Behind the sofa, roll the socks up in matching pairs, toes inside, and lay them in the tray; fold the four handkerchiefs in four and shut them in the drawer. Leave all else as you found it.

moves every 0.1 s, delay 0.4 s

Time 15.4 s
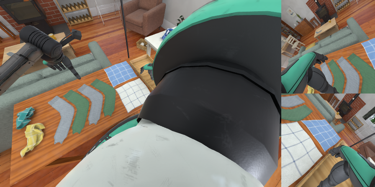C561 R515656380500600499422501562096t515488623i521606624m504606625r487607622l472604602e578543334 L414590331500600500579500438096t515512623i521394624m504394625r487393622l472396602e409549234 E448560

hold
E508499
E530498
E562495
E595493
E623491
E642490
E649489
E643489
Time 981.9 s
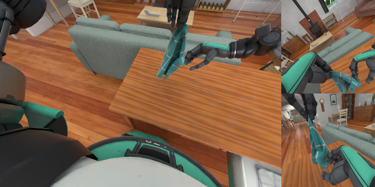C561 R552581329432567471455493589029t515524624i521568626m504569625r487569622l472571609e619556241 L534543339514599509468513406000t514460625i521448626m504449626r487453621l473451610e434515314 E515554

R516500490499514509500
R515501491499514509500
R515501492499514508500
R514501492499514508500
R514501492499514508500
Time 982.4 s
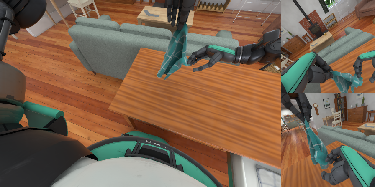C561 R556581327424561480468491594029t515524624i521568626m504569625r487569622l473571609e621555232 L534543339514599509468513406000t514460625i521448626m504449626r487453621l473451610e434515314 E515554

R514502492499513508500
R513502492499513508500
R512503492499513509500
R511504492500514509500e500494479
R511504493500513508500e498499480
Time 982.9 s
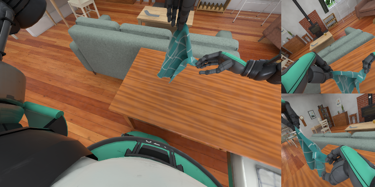C561 R564581324413549500495490599029t515524624i521568626m504569625r487569622l473571609e625551217 L534543339514599509468513406000t514460625i521448626m504449626r487453621l473451610e434515314 E515554

R509505493499513508500e497502481
R508505494499513508500e494510480
R508507493499513508500e491518478
R510506493499513508500e488521476
R510506493499513508500e486521477
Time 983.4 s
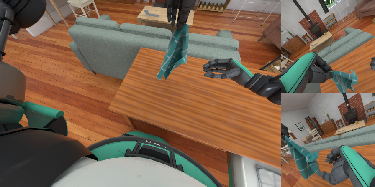C561 R570582321409536521519492598029t515524624i521568626m504569625r487569622l473571609e625547206 L534543339514599509468513406000t514460625i521448626m504449626r487453621l473451610e434515314 E515554

R506504495499508506500
R502502498500503503500
hold
hold
hold
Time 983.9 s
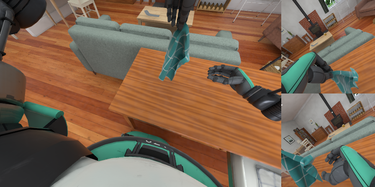C561 R577584318413523544545499589029t515524624i521568626m504569625r487569622l473571609e620555195 L534543339514599509468513406000t514460625i521448626m504449626r487453621l473451610e434515314 E515554

hold
hold
hold
hold
hold
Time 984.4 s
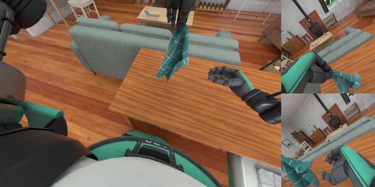C561 R577585318414521547548500588029t515524624i521568626m504569625r487569622l473571609e619557193 L534543339514599509468513406000t514460625i521448626m504449626r487453621l473451610e434515314 E515554

hold
hold
hold
hold
hold
